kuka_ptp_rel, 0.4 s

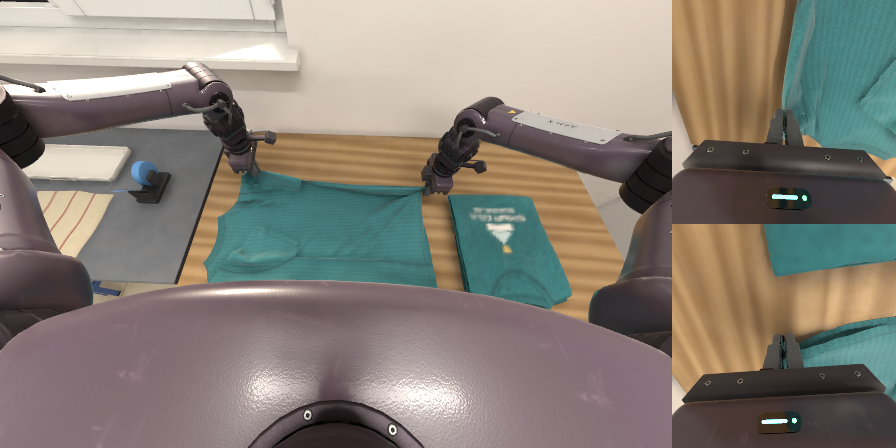R joints 85 44 -107 81 -65 -3 38, 543 -274 58, 7 0 -100, -100 2 -7, 7. L joints 97 43 -118 85 -63 3 43, 559 270 108, 11 0 -99, -99 -1 -11, 4. Torso joints 755. Base. Camera 119 3 664, 43 2 -90, 4 -100 0

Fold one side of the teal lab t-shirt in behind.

R: PTP_REL {A1 -1.38, A2 -1.11, A3 -0.04, A4 -2.52, A5 3.66, A6 -1.36, A7 -1.41}
R: GRIP(7.7)
L: PTP_REL {A1 -3.90, A2 -2.51, A3 -0.04, A4 -6.46, A5 5.52, A6 -1.56, A7 -4.53}
L: GRIP(1.3)
SET_torso({t1 1.6})
